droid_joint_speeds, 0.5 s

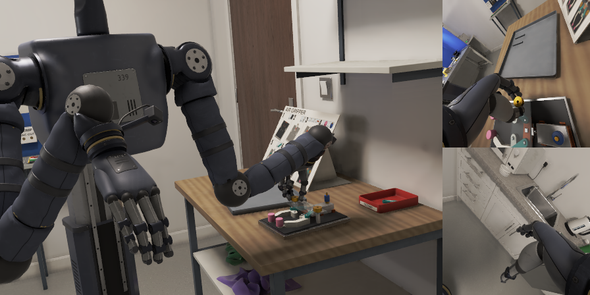R joints 27 13 -25 130 8 -115 30, 469 -134 262, 0 0 -100, 100 0 0, 96, tips 15 -12 123, 21 106 124, 4 106 125, -13 107 122, -28 104 102. L joints 17 3 79 103 -56 -115 93, 96 555 68, 0 1 -100, 98 21 0, 20, tips 15 -27 125, 24 -62 126, 6 -62 126, -10 -40 66, -22 -39 59. Torso joints 795. Base. Camera 1059 -403 524, -79 57 -20, 60 80 -9

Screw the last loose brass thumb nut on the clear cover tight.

[0.00, 0.00, 0.00, 0.01, 0.00, -0.01, 0.00, 0.00, 0.000, 0.000, 0.000, 0.000, 0.000, 0.000, 0.000, 0.000, 0.000, 0.000, 0.000, 0.000, 0.000, 0.000, 0.000, -0.48, -0.24, -0.31, 0.39, 0.46, 0.34, -0.63, 0.97, 0.003, -0.027, -0.009, -0.002, 0.014, -0.006, -0.001, 0.013, -0.006, 0.000, -0.001, -0.009, 0.002, -0.001, -0.009, 0.000, 0.000, 0.000, 0.000]
